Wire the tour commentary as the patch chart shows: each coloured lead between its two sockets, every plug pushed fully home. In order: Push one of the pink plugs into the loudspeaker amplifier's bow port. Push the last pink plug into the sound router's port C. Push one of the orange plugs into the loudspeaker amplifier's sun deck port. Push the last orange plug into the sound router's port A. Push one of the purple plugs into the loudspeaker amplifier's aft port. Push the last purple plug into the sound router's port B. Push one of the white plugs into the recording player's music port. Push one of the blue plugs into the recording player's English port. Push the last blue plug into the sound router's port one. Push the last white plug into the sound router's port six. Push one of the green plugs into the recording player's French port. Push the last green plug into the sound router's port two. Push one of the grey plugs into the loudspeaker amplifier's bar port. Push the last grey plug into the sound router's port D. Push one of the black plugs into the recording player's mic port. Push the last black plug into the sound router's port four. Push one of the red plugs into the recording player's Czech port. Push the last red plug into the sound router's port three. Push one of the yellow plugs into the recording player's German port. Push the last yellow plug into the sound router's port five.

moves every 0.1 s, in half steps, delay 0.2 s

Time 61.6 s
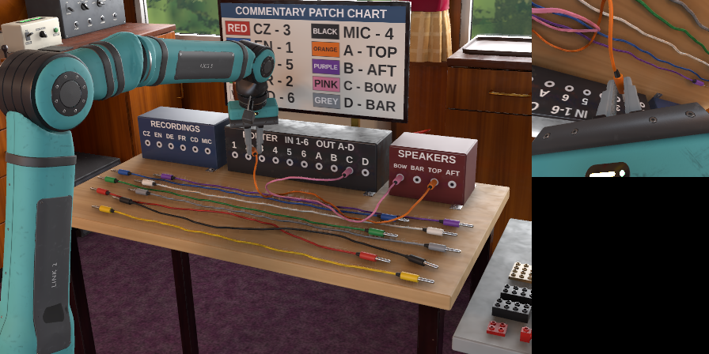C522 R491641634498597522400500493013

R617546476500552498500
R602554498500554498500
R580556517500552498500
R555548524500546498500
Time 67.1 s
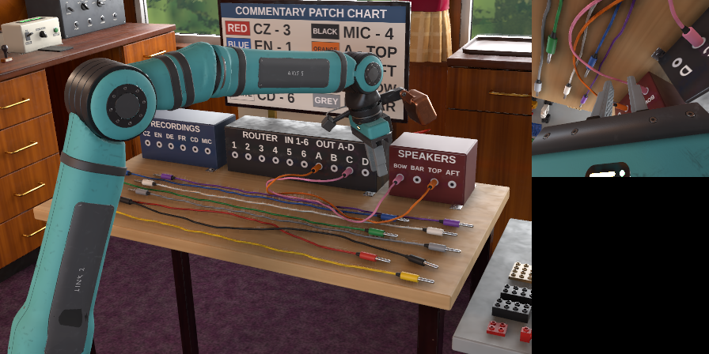C522 R560643601521598505478499598024

R594502432498552500500
R593508432498552500500
R591514432498552500500
R581518438500552498500
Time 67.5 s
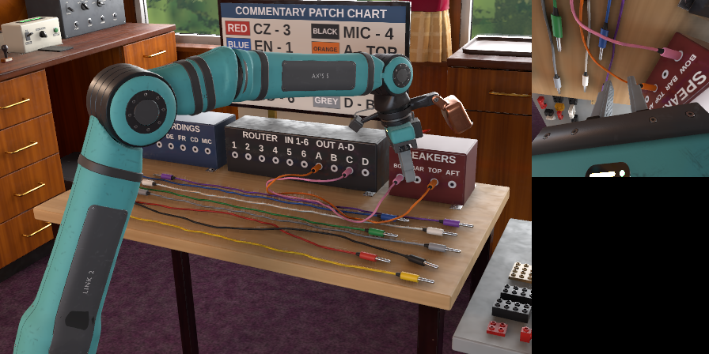C522 R574644591522598499506500600024

R568520446500552498500
R550518460500546498500
R535512472499538498500
R519506482498526501500
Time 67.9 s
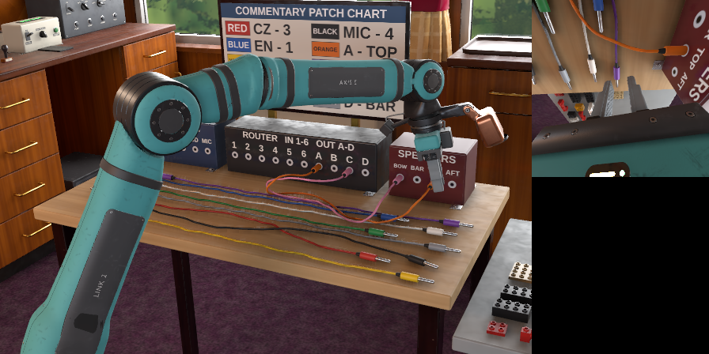C522 R586647583521598494529499596024

hold
hold
hold
hold
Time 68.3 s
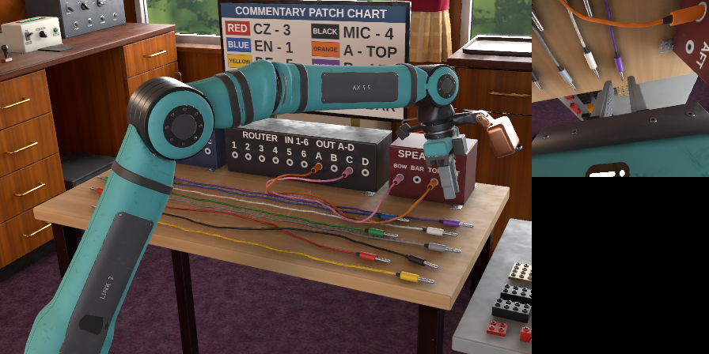C522 R591649579520598490545500589024

hold
hold
hold
R495496503
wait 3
